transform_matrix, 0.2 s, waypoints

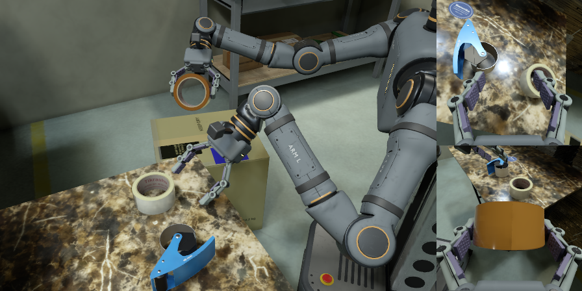R 621 120 153, -17 86 -47, 98 19 0, 99. L 504 426 121, 53 53 -66, 84 -46 30, 83. Camera 267 949 651, 26 -76 -60, -95 -32 0
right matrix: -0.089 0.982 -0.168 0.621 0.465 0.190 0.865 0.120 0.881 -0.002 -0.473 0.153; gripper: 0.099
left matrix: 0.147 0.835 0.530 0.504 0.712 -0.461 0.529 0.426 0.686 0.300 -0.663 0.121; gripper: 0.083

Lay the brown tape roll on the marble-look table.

right matrix: -0.119 0.976 -0.181 0.618 0.473 0.216 0.854 0.141 0.873 0.017 -0.487 0.147; gripper: 0.060
left matrix: 0.173 0.741 0.648 0.525 0.849 -0.446 0.283 0.356 0.499 0.501 -0.707 0.132
